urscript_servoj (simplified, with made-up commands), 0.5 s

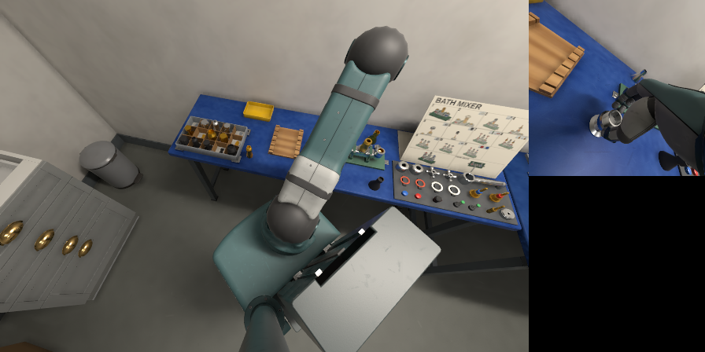R joints 69 44 136 -37 0, 220 -383 63, 0 0 -100, 36 -93 0, 42, tips 15 18 124, 21 76 125, 4 75 126. Torso joints 703. Base. Head -38 62. Camera -9 133 856, 37 -29 -88, -62 -79 0
servoj([1.2100, 0.7658, 2.3698, -0.6386, -0.0037])
rq_move(143)
set_thumb([0.015, 0.018, 0.124])
set_index([0.021, 0.076, 0.125])
set_middle([0.004, 0.075, 0.126])
set_torso([0.703])
set_base([0.000, 0.000, 0.0000])
set_head([-0.6627, 1.0832])

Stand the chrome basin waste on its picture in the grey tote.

servoj([1.2120, 0.7649, 2.3716, -0.6392, -0.0052])
rq_move(179)
set_thumb([0.015, 0.025, 0.124])
set_index([0.021, 0.068, 0.125])
set_middle([0.004, 0.067, 0.126])
set_base([0.000, 0.000, 0.0001])
set_head([-0.6646, 1.0832])
